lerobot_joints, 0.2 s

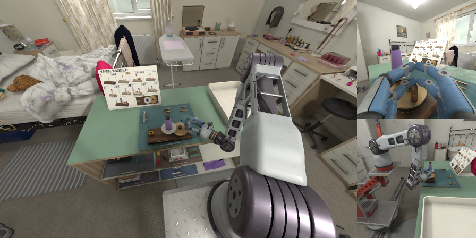R joints 27 74 127 100 100 -111, 685 44 906, 64 76 11, 76 -65 0, 0, tips 18 -9 145, 18 5 145, -18 7 145, -18 -7 145. Torso joints 488. Base. Head -10 49. Camera 245 176 1457, 65 -11 -75, -17 -98 0
{"j1.pos": 27.3, "j2.pos": 74.5, "j3.pos": 126.8, "j4.pos": 99.8, "j5.pos": 100.3, "j6.pos": -111.3, "grip.pos": 0, "thumb_x.pos": 18.4, "thumb_y.pos": -8.8, "thumb_z.pos": 145.3, "index_x.pos": 18.4, "index_y.pos": 4.6, "index_z.pos": 145.1, "middle_x.pos": -18.4, "middle_y.pos": 6.9, "middle_z.pos": 144.6, "ring_x.pos": -18.4, "ring_y.pos": -6.9, "ring_z.pos": 145.0, "t1.pos": 488.4, "forward.pos": 0.0, "left.pos": 0.0, "turn_left.pos": 0.0, "pan.pos": -10.1, "tilt.pos": 49.0}

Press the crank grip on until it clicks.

{"j1.pos": 27.2, "j2.pos": 76.1, "j3.pos": 125.7, "j4.pos": 100.2, "j5.pos": 99.3, "j6.pos": -111.9, "grip.pos": 0, "thumb_x.pos": 18.4, "thumb_y.pos": -9.0, "thumb_z.pos": 145.0, "index_x.pos": 18.4, "index_y.pos": 4.4, "index_z.pos": 145.3, "middle_x.pos": -18.4, "middle_y.pos": 8.0, "middle_z.pos": 144.9, "ring_x.pos": -18.4, "ring_y.pos": -7.5, "ring_z.pos": 144.7, "t1.pos": 487.3, "forward.pos": 0.0, "left.pos": 0.0, "turn_left.pos": 0.0, "pan.pos": -10.1, "tilt.pos": 49.1}
